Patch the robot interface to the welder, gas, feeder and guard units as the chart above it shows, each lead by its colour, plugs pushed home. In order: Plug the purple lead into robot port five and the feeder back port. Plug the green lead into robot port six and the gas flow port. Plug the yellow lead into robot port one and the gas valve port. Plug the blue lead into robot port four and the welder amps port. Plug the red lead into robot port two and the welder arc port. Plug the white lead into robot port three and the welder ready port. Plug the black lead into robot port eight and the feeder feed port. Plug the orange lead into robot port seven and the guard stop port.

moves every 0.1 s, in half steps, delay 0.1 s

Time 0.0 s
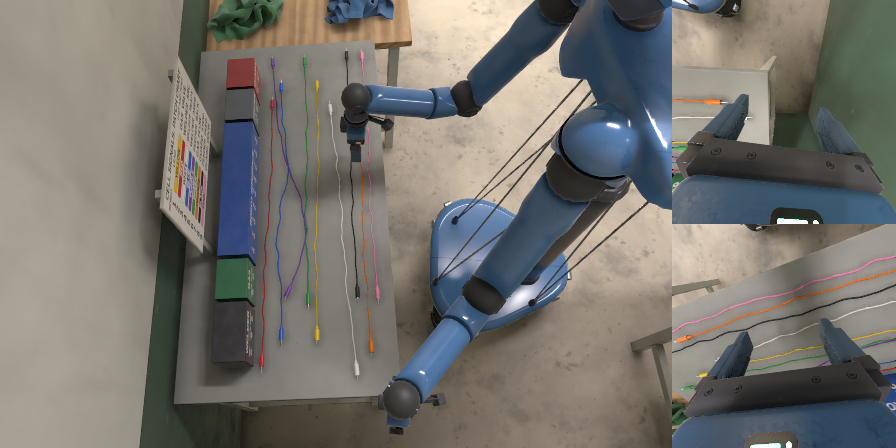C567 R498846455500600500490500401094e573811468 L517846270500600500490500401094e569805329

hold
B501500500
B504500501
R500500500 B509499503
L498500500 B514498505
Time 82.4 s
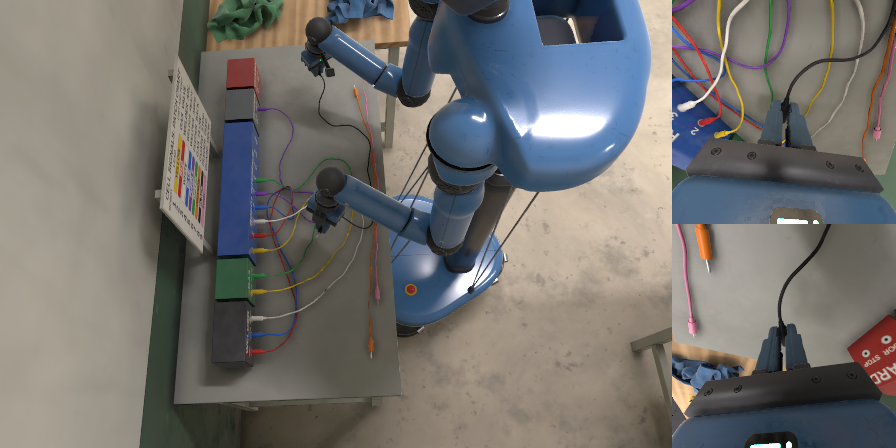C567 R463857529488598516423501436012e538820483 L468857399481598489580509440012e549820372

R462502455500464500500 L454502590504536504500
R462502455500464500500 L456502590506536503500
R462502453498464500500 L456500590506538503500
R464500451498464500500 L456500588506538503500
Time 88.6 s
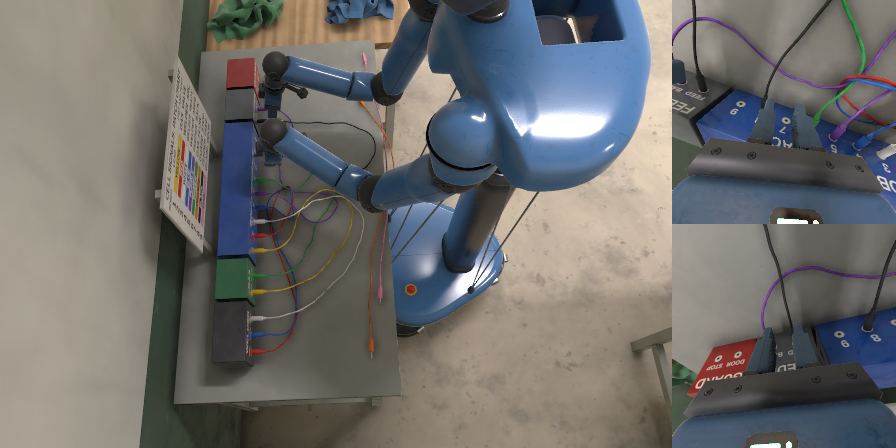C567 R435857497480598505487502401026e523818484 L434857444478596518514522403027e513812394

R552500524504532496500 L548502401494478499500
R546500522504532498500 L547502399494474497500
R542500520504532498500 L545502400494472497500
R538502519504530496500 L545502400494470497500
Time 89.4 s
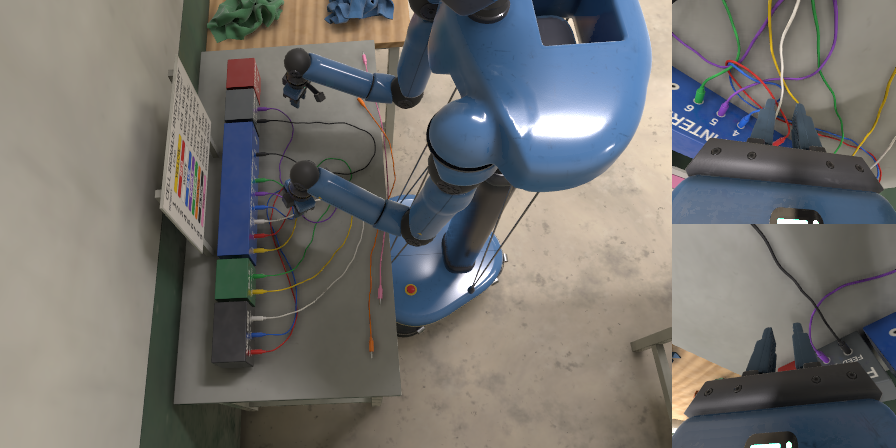C567 R452857505490598517444508417026e534820483 L453857403478598500554512416027e539820376

R534502517504532496500 L543504398493462493500
R536500517502530496500 L543504400493464493500
R536500517502530496500 L543502400493464493500
R536500517502532496500 L545502400493462493500
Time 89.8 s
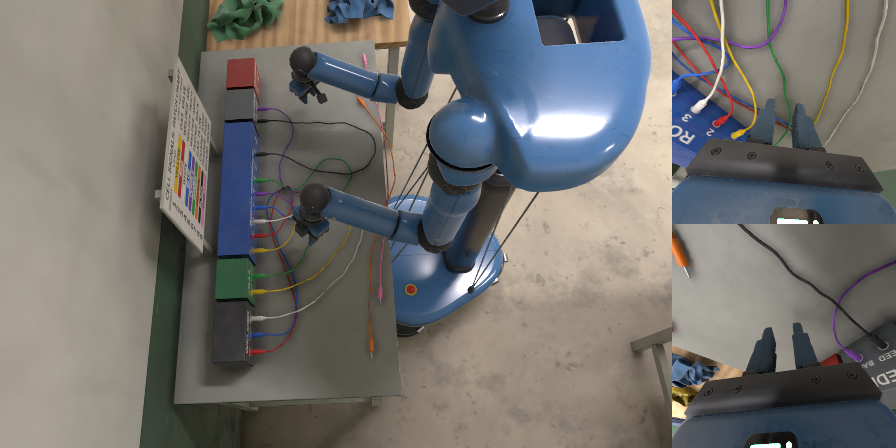C567 R460857509497598520427511433026e538820482 L463857381484598491575506434027e548820373

R534500517502532496500 L545502398493462493500
R534502517502532496500 L543502398495464492500
R536502517501532494500 L545502398495464492500
R536500517501532494500 L543502400495462492500
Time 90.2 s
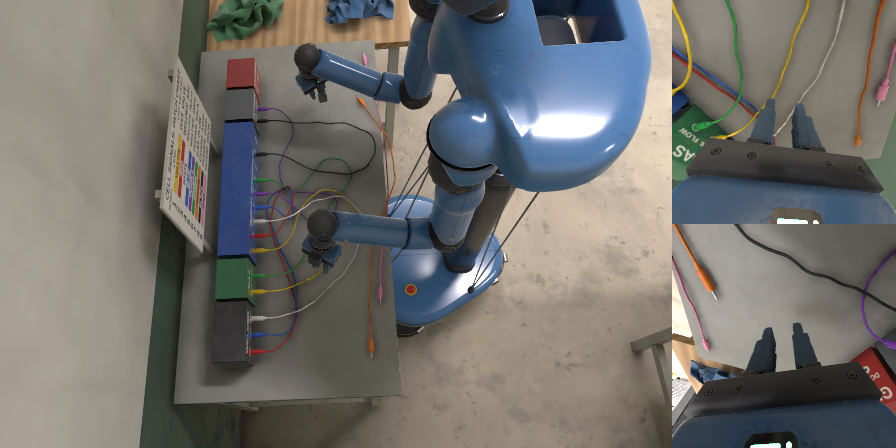C567 R469858513506598521411515456026e540820482 L474858356494599484592499460027e554820374

R538502519502532496500 L545504400497464490500
R542504518500530496500 L550506401497466490500
R548506520500530496500 L552510403497468492500
R556512521500532496500 L556512405497472492500
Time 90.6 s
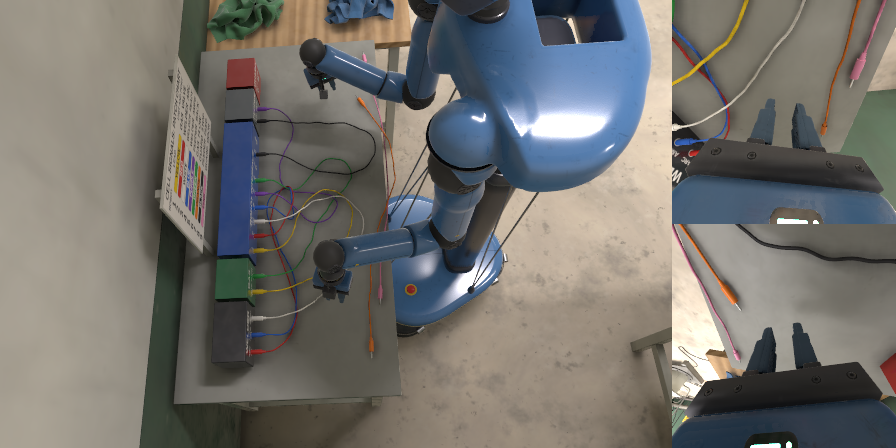C567 R477859517513597518405517475026e543820481 L483859338503599483598494482027e553820376

R564516522500530496500 L560514408497476494500
R566518520500526496500 L563518412497478494500
R558518517500518496500 L559518422497482494500
R541514512502512496500 L549516437498486496500
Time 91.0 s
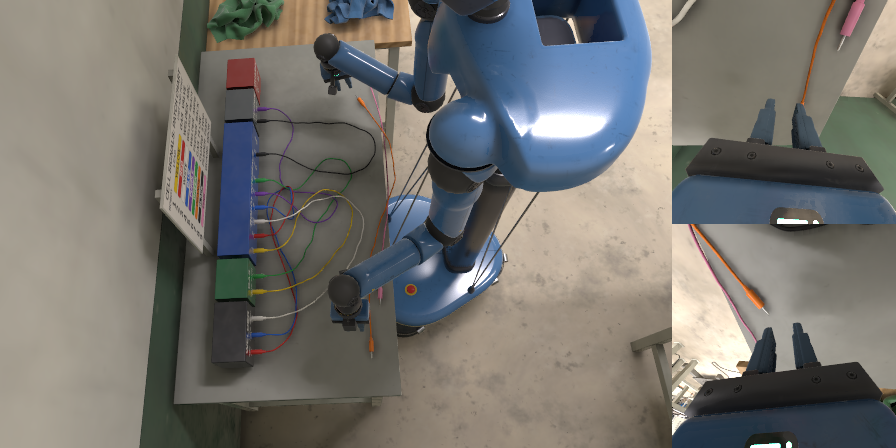C567 R491862521519597515402520494026e550820478 L496862319510598484599489498027e551820377

R525508508502508498500 L532512457500492498500
R512504503 L518508474500496498500
R506502501 L509504485
R504502502 L505502493498498498500
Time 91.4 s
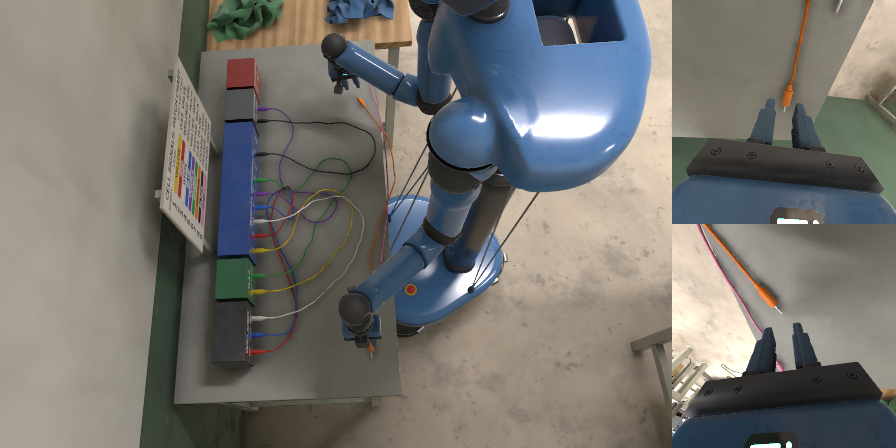C567 R494864522520597515402521498026e552820476 L501864312512598485599488502027e550820377

L504500498
hold
R500500500500502500500
hold
hold
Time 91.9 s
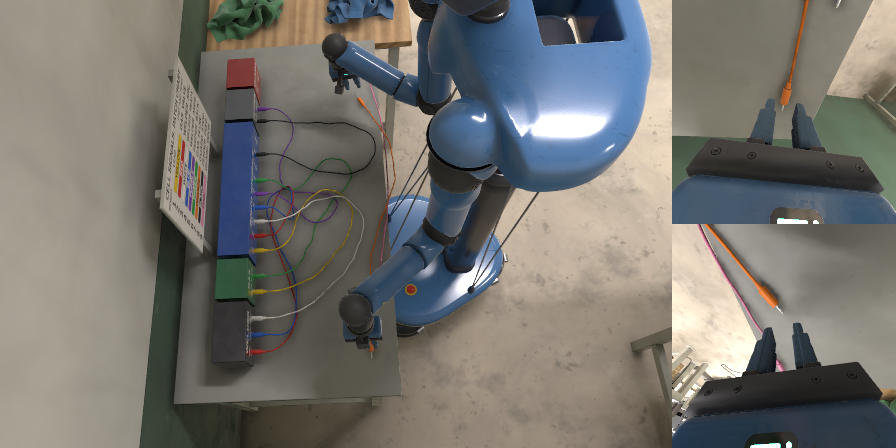C567 R495864522520597514402521499026e552820476 L502864312512598484599488503027e550820377

R502500498500496500496 L500502500500500500496
R503500494500490498500 L500504500
R505502488498484498500 L502508500
R507502483498478498500 L502512500
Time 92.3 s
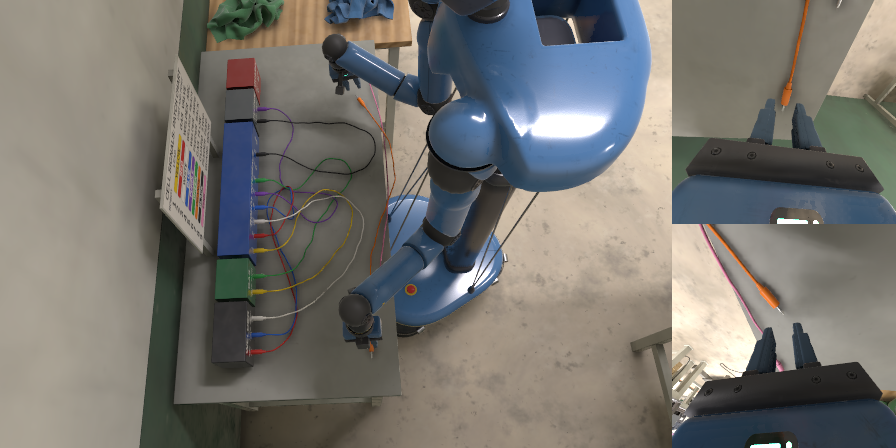C567 R495864521520597515403521492022e554820475 L502865312512598484599488503023e550820377

R506502481500474498500 L502516500
R506502479500474498500 L502518502
R506504481500476496500 L502518502
R506504481500474496500 L502518500
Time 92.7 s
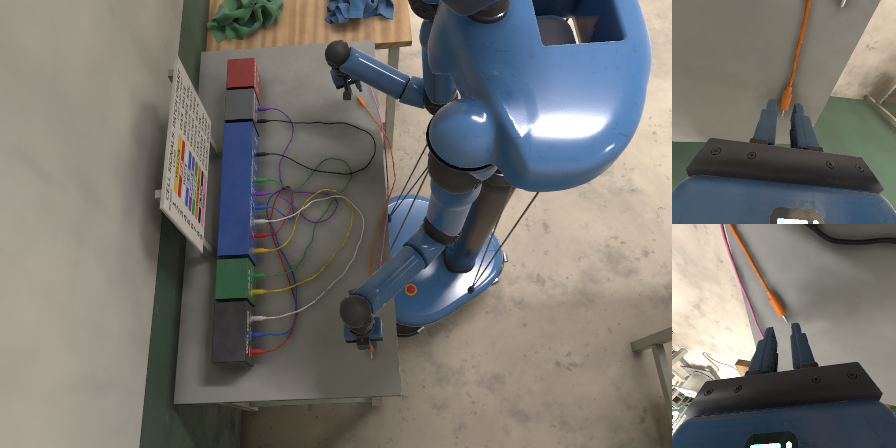C567 R497865517519596519407524473022e558819474 L502869312513598484599488503023e551820378

R506504481500474498500 L502518500
R506502481500476498500 L502516500
R509504483500476498500 L502514500
R507508485500478498500 L502510500
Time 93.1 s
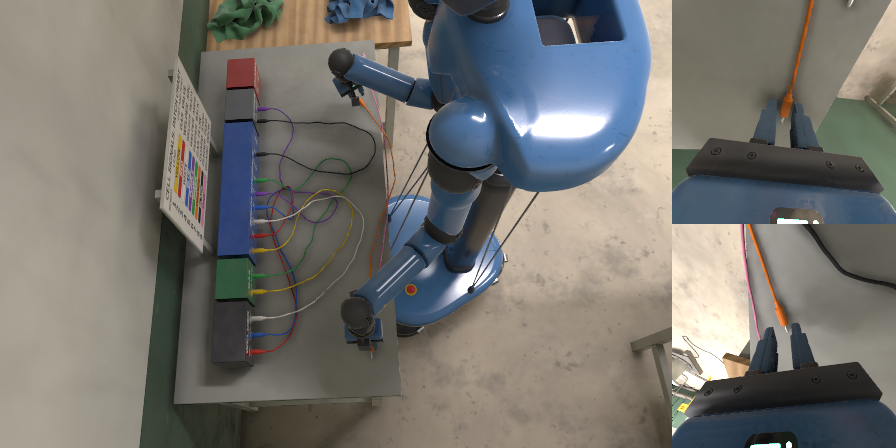C567 R498866513517596522413525458022e564818474 L502873312513598484599488503023e551820378

R507520491500486498500 L502508500
R508530497500492498500 L502506502
R508532501
R508528503 L500502500
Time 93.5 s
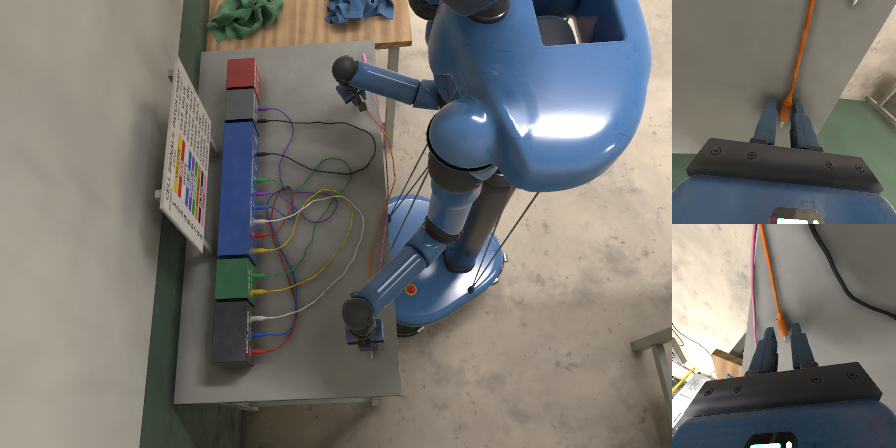C567 R500871512516596524418527449022e566817474 L503874312513598484599488503023e552820379

R506518503
R502508502
L500502500
hold
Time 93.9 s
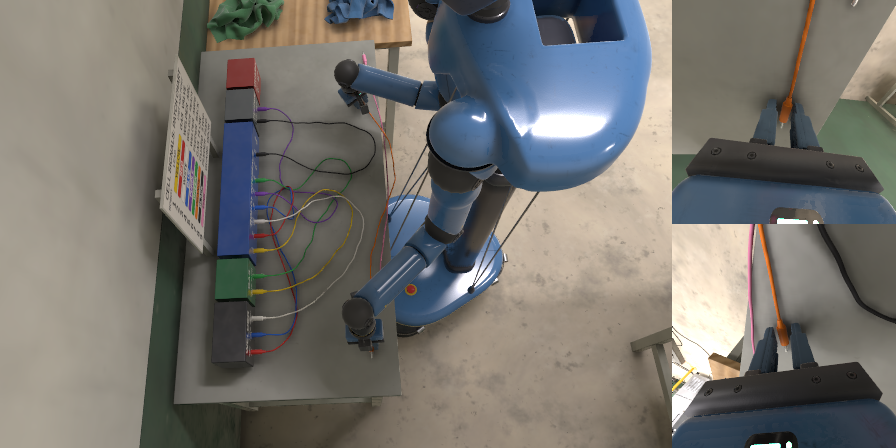C567 R501874512516596524418526449022e567817473 L503874312512598484599488503022e552820379

R500502500500500500478 L500502500500500500478
hold
hold
R500502500
hold
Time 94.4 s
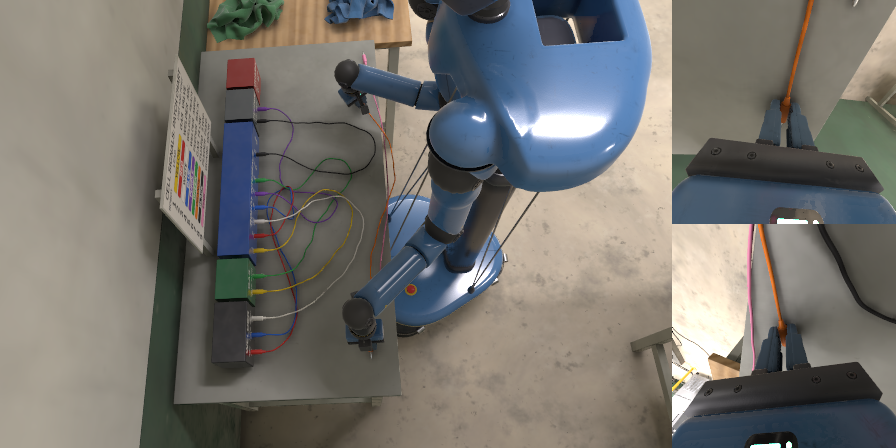C567 R501874512516596524418526449011e567817473 L503875312512598484599488503012e552820379

hold
hold
hold
R498496498 L496488502
R493488495 L491474507
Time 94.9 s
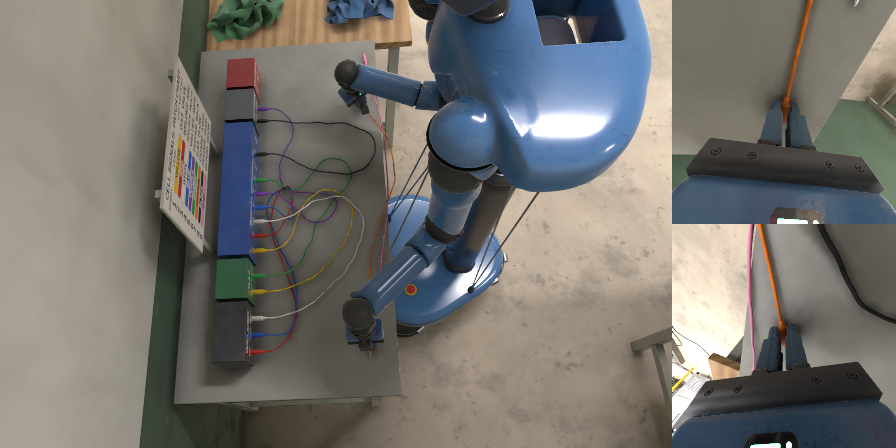C567 R500874512516596524418526449011e567817473 L502874313512598484599488503012e552820379

R487476491 L482456522500504500500
R479466492 L471446539500508502500
R468458497498496502500 L461452562500512504500
R456456502498490502500 L455466580500518504500
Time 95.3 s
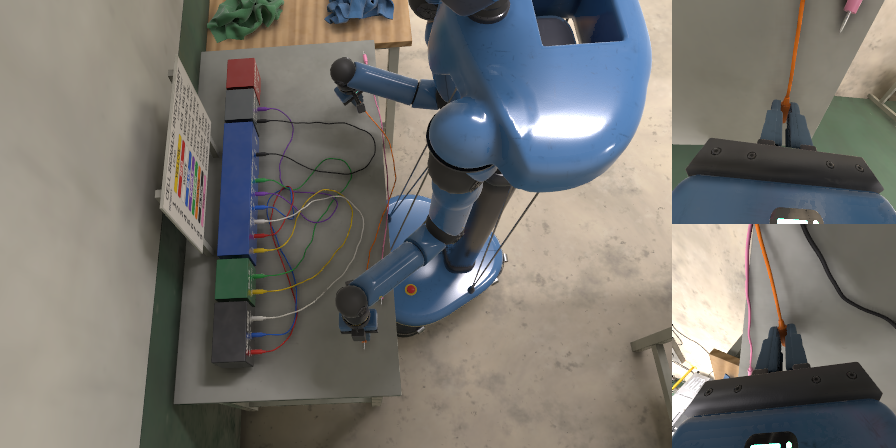C567 R496867510515596524418525448011e564818475 L496863321510598483599489497012e553820379

R447460513498486502500 L454476588502522504500
R440468523496484502500 L452480591502524504500
R438476528496480504500 L454484592502526504500
R438480530496476504500 L454488594503528506500
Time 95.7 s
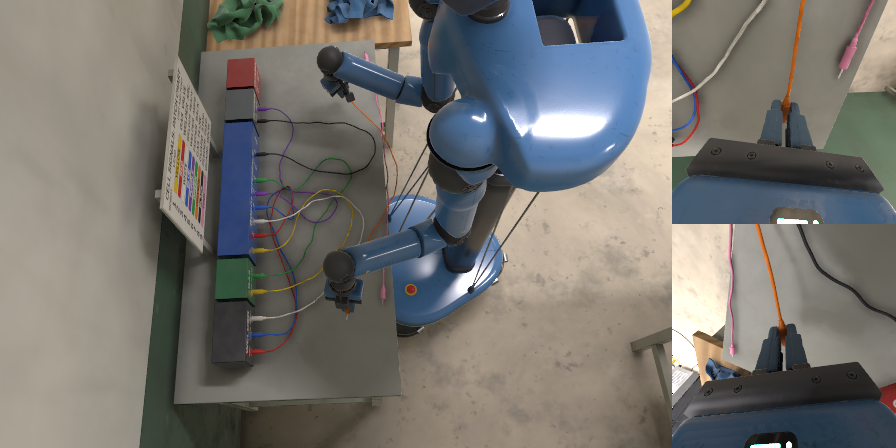C567 R481859515509597523427522435011e552820478 L485858343503598481597492477012e557820377

R440486527496476504500 L454490596505530506500
R444490523496476504500 L456494596505530506500
R449494519496474504500 L456498596505532506500
R453496518494474505500 L456500596505534506500
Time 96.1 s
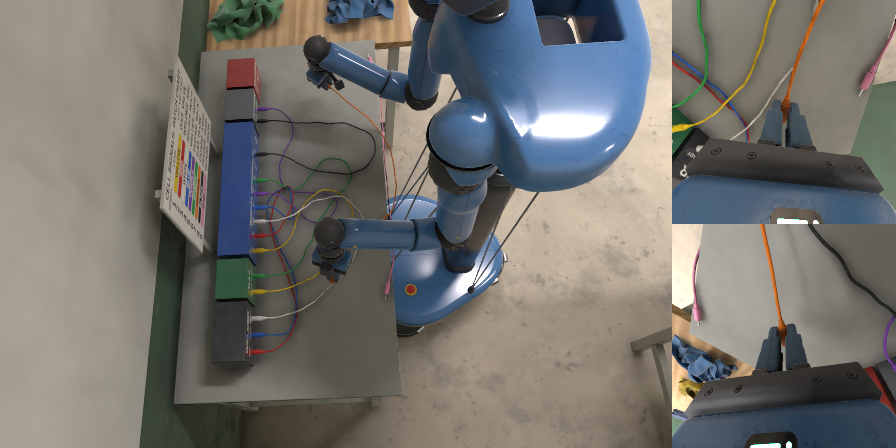C567 R471857520503598521438518424011e542820482 L476857362496598483590496457012e556820374

R453498516494476505500 L456500596505534506500
R455500516496476504500 L456502598507534505500
R457502516494474505500 L456502598507534505500
R455502516494474505500 L456500596506534503500
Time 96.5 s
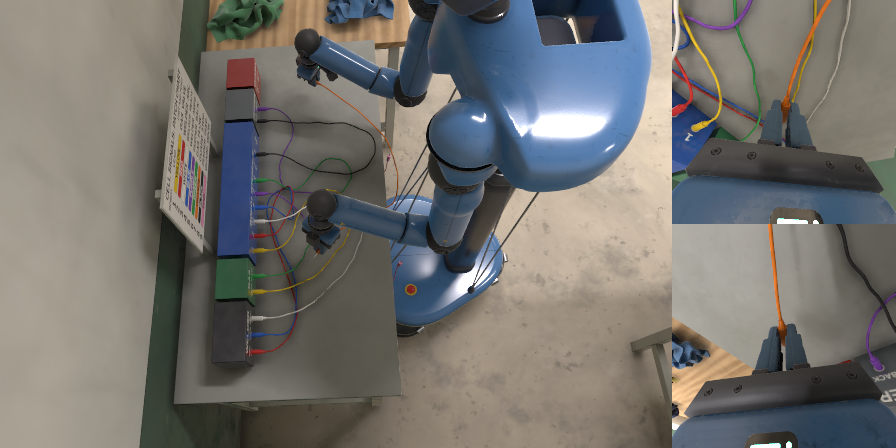C567 R459857524495599516456512411011e534820485 L466857386488599488575501433012e549820373

R455500514494476503500 L458500596506534503500
R455500514494476503500 L456502598507534505500
R457500516494474503500 L456502598507534505500
R457502514494474503500 L456502598506534503500
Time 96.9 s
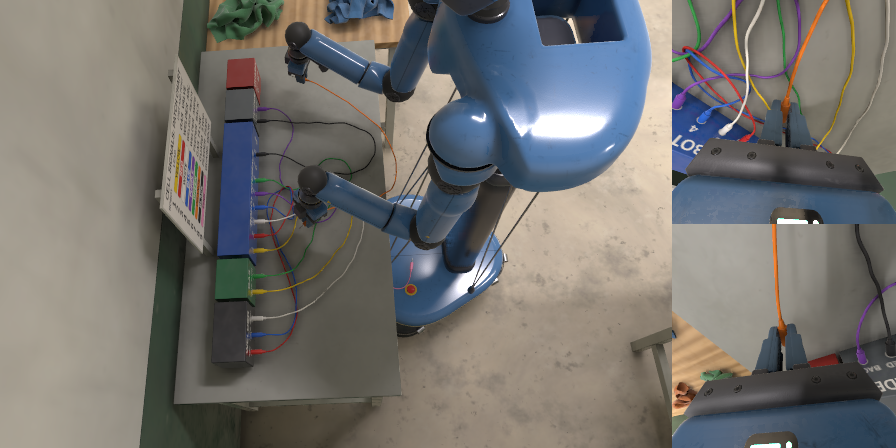C567 R449858527491599510474508404011e526819489 L457858407483598496555506417012e538820377

R455504514494476503500 L456500598506534503500
R455504516494478503500 L456500596506534503500
R455508516494480501500 L456502594506534501500
R453512514496480500500 L456504592508532501500
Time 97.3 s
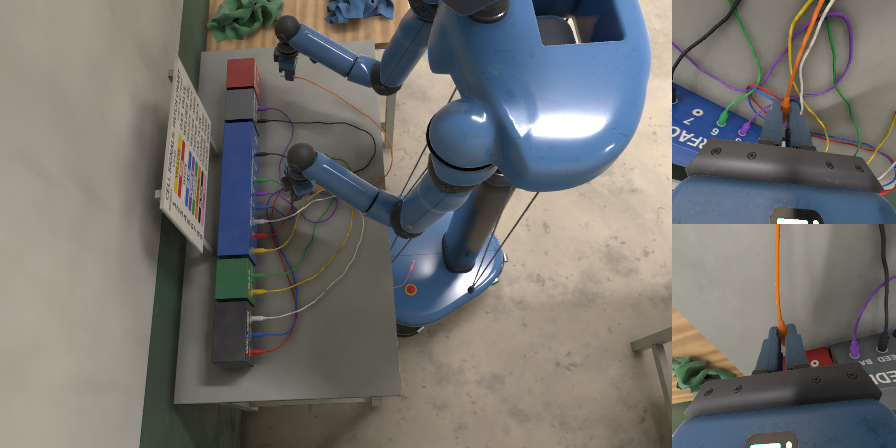C567 R441859530489599505488503401011e517816493 L448858426482598503535509407012e527818385

R453514514496482500500 L455506584508530501500
R457516514496486500500 L454510574506528501500
R463516511498490502500 L453516564506526501500
R471516509498492502500 L453520554504522502500
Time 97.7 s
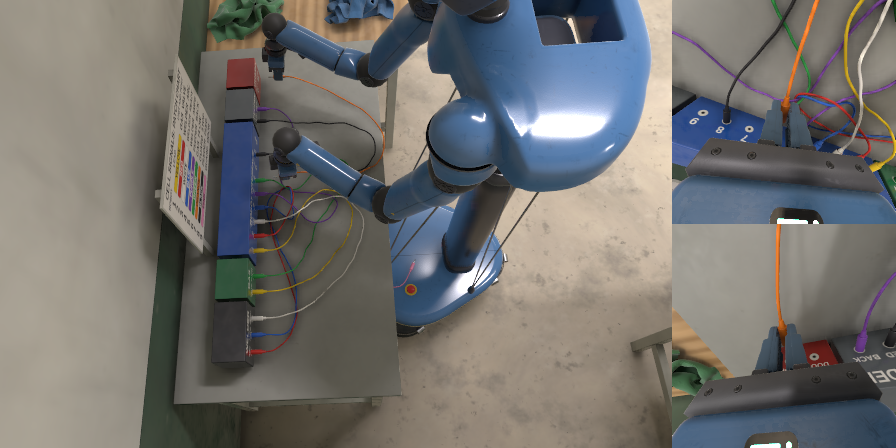C567 R430863533489599500501500400011e509812498 L437861444483598512512514402012e516813393

R480512506500494500500 L455522540504518502500
R486506503 L462520527504514502500
R494504501500498500500 L475514514
R496500500 L487506507502504502500
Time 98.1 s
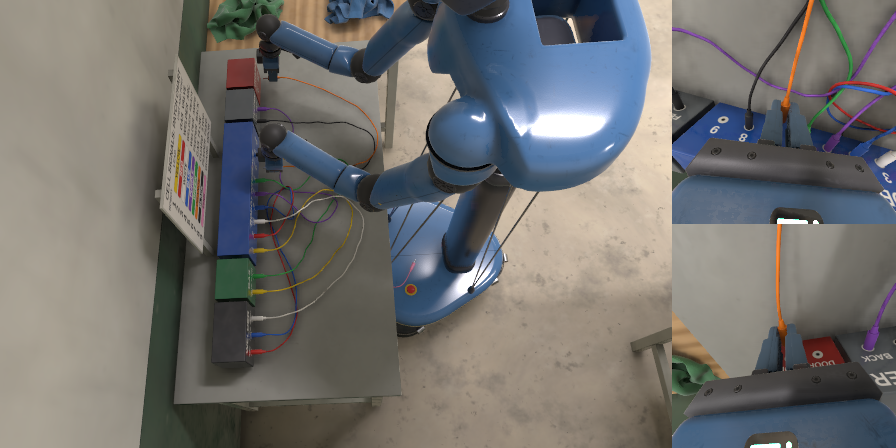C567 R427865534489599500503500400011e506811499 L431865449484598515504515401012e508808398

L494502503
R500500500 L496500500
hold
hold
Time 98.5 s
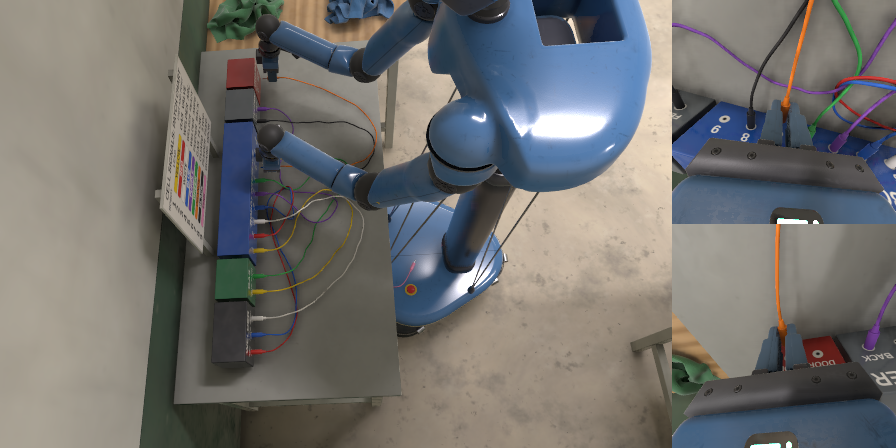C567 R427865534489599500503500400011e505811499 L430866450483597515503516401012e507808398

L500500500
R500498500
hold
hold
hold
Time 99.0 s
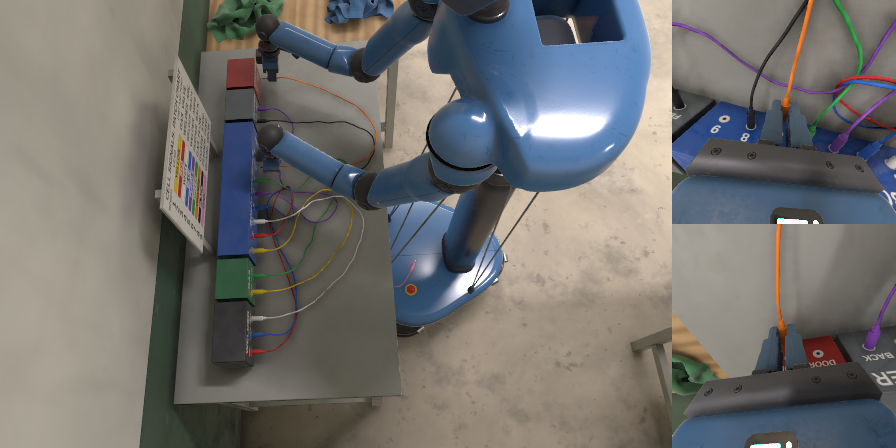C567 R427865534489599500503500400011e505810499 L429866450483597515503516401012e507808398

R502498500
hold
hold
hold
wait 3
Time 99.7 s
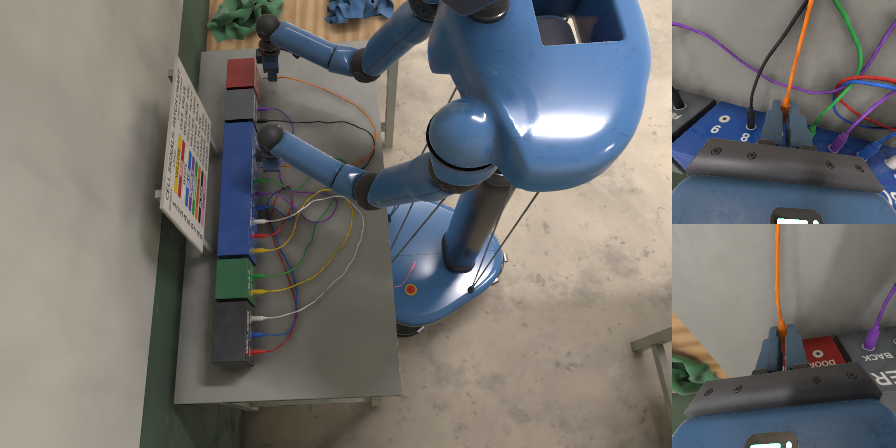C567 R427865534489599500503500400011e506811499 L429866450483597515503516401012e507808398

hold
R494500501 L494500501
R488500501 L488500499498500498500
R486500499498500502500 L486498499
R486500499 L486498499500500500500
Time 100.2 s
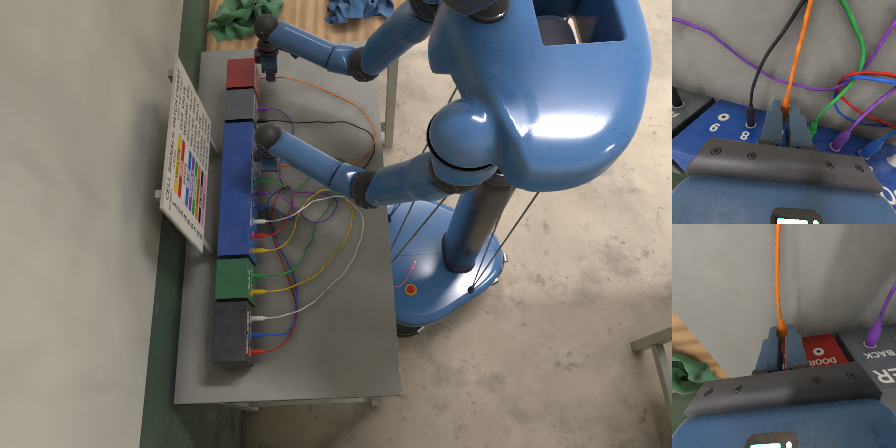C567 R425865534488599499503500400011e504810500 L427866450484598515503515401012e505806399

R486498499 L486498499
R486498499 L488500499
R482498500 L484500499
R478500500 L478500498
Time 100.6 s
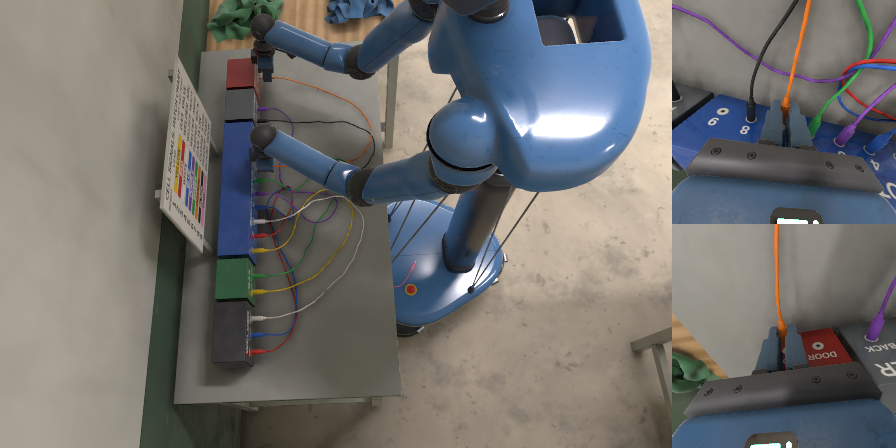C567 R422865534488599499503499400011e501808501 L425866450484598515503516401012e502804400

R472500500 L472500498
R470500501 L470500499
R470500501 L470500499
R468500501 L468502501
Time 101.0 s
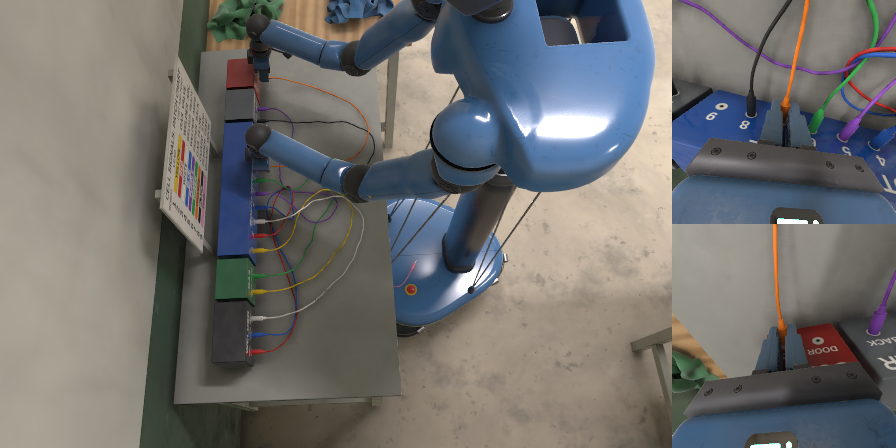C567 R419865534490599499503499400011e497805502 L422866450485598515503515401012e498801401

R474500500
hold
L476500500
hold
hold
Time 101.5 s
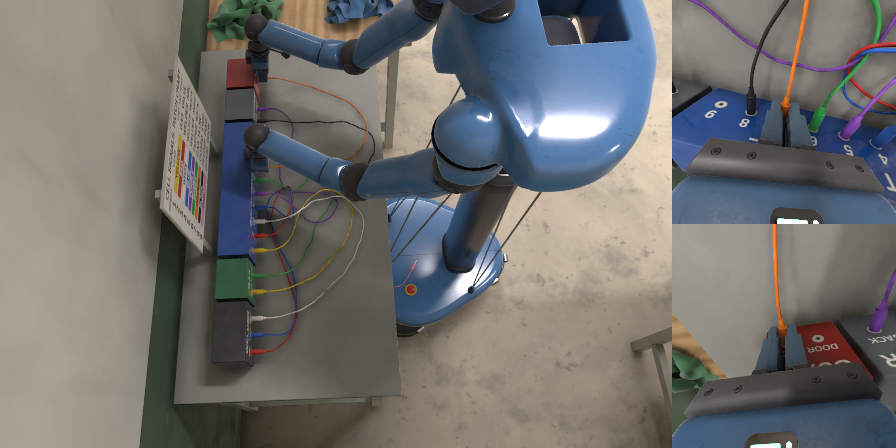C567 R419865534490600499503499400011e496805502 L422866450486598515503515401012e498801401

R484500501 L484500499
R494500501 L494500501
R500500502 L500500500
R504500500 L506500499
